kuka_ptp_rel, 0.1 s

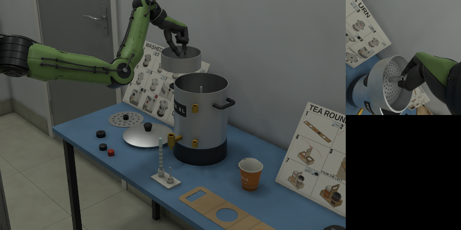R joints 51 49 81 -106 1, 497 -610 384, -32 -34 -88, 73 -68 0, 5, tips 15 32 124, 16 59 125, 6 45 63, -10 43 56. Torso joints 698. Base. Camera -1312 -847 1026, 89 13 -44, 14 -99 -1

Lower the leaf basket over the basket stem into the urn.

PTP_REL {A1 0.03, A2 1.66, A3 -2.89, A4 1.05, A5 1.73}
GRIP(0.0)
